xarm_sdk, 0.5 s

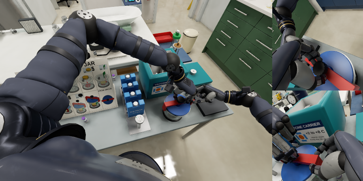R 521 -110 133, -57 67 -47, 76 65 0, 11, tips 15 28 124, 15 62 126, 7 45 62, -10 43 56, -22 42 51. L 471 -49 157, 0 1 -100, -13 99 1, 28, tips 15 -25 124, 23 -69 125, 5 -68 125, -10 -42 56, -22 -42 51. Base. Camera 115 29 651, 52 24 -82, 42 -91 0
right.set_servo_cartesian([520.9, -109.7, 133.4, 179.8, -62.1, 130.6])
right.set_gripper_position(93)
right.move_thumb(15.0, 27.9, 124.4)
right.move_index(15.2, 62.3, 125.9)
right.move_middle(6.9, 44.6, 62.4)
right.move_ring(-9.8, 42.8, 56.1)
right.move_little(-22.1, 42.2, 51.2)
left.set_servo_cartesian([471.3, -49.4, 157.3, 179.3, 0.1, -172.7])
left.set_gripper_position(249)
left.move_thumb(15.4, -25.3, 124.2)
left.move_index(23.2, -68.6, 124.9)
left.move_middle(5.5, -68.1, 125.3)
left.move_ring(-9.7, -42.1, 56.1)
left.move_little(-21.7, -41.6, 51.3)
base.move(0.0, 0.0, 0.0)

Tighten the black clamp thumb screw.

right.set_servo_cartesian([520.9, -108.6, 133.6, 179.8, -62.1, 130.7])
right.set_gripper_position(0)
right.move_thumb(15.8, 36.8, 122.0)
right.move_index(16.2, 53.4, 123.5)
right.move_ring(-9.9, 43.0, 56.1)
right.move_little(-21.7, 42.2, 51.1)
left.set_servo_cartesian([471.3, -49.0, 157.1, 179.6, -0.1, -217.7])
left.set_gripper_position(116)
left.move_thumb(15.7, -41.5, 120.0)
left.move_index(22.3, -62.4, 123.7)
left.move_middle(5.7, -59.8, 122.5)
left.move_ring(-9.7, -42.3, 55.8)
left.move_little(-21.4, -41.7, 51.3)
